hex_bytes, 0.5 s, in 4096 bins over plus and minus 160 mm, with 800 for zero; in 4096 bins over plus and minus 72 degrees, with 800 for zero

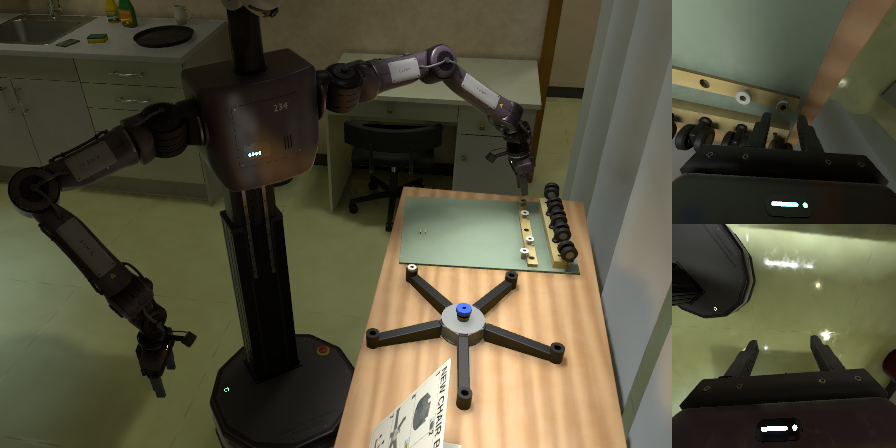R -455 1125 976, 0 100 0, -6 0 -100, 75. L 555 1041 1647, 23 97 1, -2 0 100, 38. Base. Camera 1127, -2 58 82, 100 4 0

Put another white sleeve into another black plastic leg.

8008008008008008005198057FF883800800800A75800800800
